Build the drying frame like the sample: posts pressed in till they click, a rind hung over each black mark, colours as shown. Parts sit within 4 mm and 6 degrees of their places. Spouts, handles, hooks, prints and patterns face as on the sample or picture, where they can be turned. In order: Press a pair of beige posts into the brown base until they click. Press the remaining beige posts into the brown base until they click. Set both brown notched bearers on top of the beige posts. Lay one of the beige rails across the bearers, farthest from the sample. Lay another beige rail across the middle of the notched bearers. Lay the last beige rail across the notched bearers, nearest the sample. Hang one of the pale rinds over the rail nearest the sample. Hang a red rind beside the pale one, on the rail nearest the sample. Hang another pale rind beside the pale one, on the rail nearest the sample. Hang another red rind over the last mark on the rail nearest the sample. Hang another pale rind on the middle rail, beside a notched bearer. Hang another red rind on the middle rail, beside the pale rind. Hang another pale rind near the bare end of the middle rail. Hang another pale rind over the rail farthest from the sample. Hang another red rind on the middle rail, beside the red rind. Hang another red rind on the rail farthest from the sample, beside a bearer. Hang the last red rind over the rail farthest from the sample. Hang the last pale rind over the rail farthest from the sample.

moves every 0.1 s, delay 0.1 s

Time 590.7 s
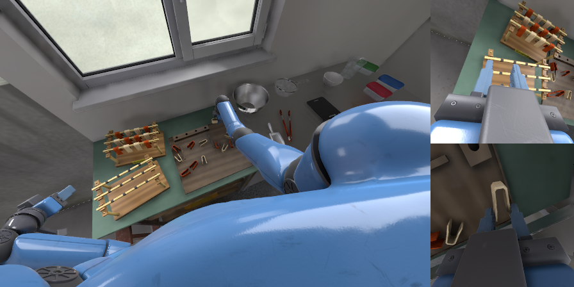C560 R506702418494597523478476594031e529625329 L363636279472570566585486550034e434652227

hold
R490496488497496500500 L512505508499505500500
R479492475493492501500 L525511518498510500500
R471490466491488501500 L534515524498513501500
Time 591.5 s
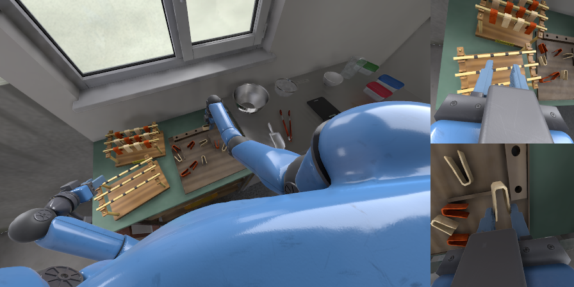C560 R489697397488599502456492589031e525630322 L383646294491572569596489525034e444652225

R465488459489486505500 L541518529502517501500
R465488459489486505500 L542518529502517501500
R465487459489486506500 L541518529503517501500
R465487460489486507500 L541517529504516501500
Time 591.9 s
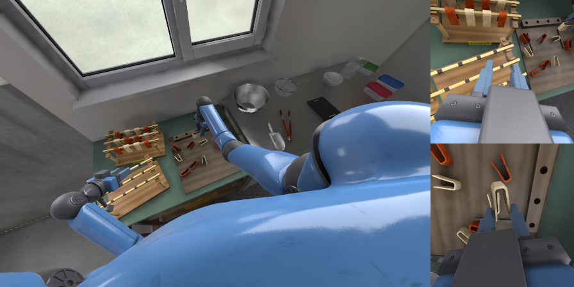C560 R474692379483597484438502579031e520632318 L401654307507571570600491499034e450652221

R465487460490486507500 L541517530504516501500
R465486460490487508500 L541517529505516501500
R465487459490487509500 L541517529506516501500
R466487460490488509500 L541517529507516501500
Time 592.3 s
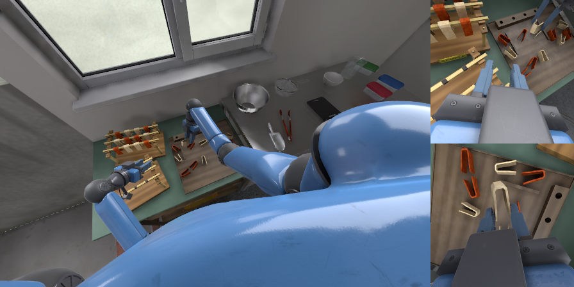C560 R458686362477591465423505563031e515632315 L419662320523566571597493475034e450652218

R467487461491488509500 L540516528508515501500
R472489468492490508500 L533514524507512501500
R479491476494493507500 L525510518505509500500
R488495487497496504500 L513505510503505500500
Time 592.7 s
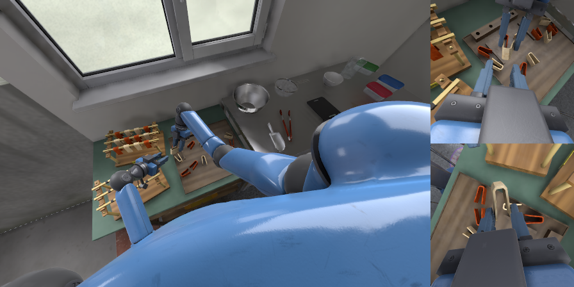C560 R445681346474583450413502549031e510632312 L435669331536560571589499455034e449652219

hold
R500499499
L500499500
hold
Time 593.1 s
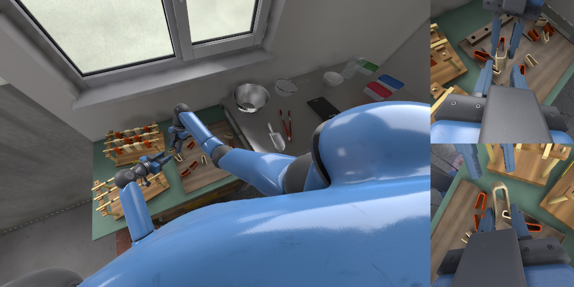C560 R443680344473581448412501547031e509631312 L437670333539559571588499453034e448652220

L501501501500500499500
L503506507498499495500
L506510513495497491500
L507512515494497489500
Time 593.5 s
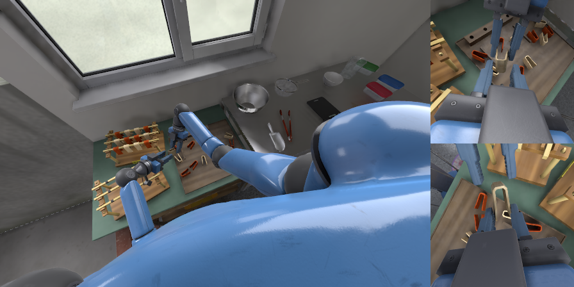C560 R443680344473581448412501547031e509631312 L438672335541558570589494454034e447652221

L506511513495497490500
L503506507497498494500
hold
L500500499
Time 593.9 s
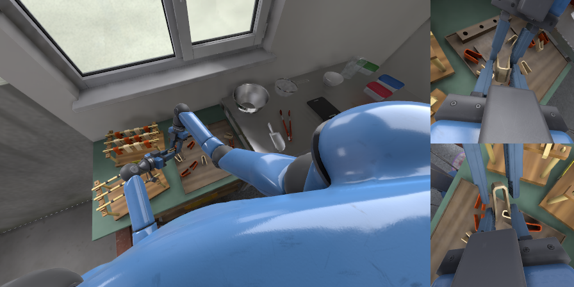C560 R443680344473581448412501547031e509631311 L440675339545558568589480458034e445652226

L500500499500500500487
hold
hold
hold
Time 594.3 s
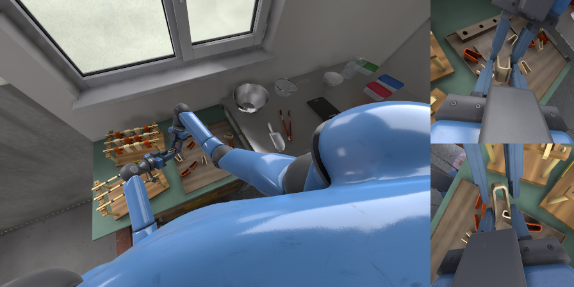C560 R443680344473581448412501547031e509631312 L440675339545558568589480458029e445652226

hold
hold
R500500500500500500511
hold
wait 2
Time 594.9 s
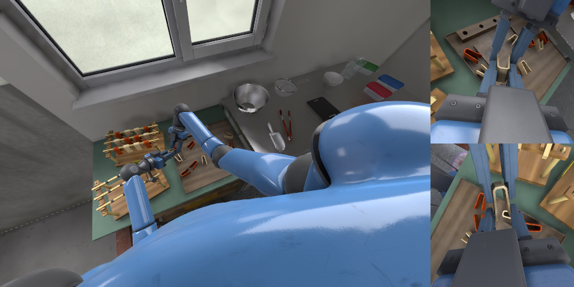C560 R443680344473581448412501547031e509631312 L440675339545558568589480458023e445652226

hold
hold
R501498500 L500499499
R504490505 L498496495
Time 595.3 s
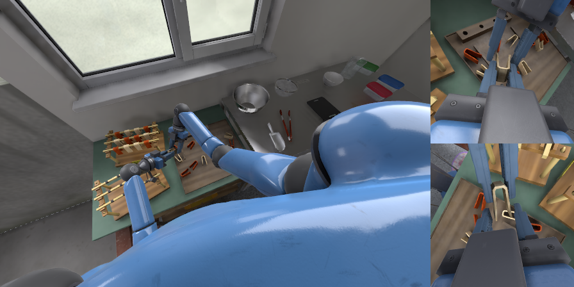C560 R443680344473581448412501547042e509631312 L440675339545558568589480458023e445652226

R506484510500501499500 L494492491500500501500
R506494506504504496500 L487492489498502507500
R506510498509507492500 L480494487496504513500
R508520489511509490500 L474494486495505515500
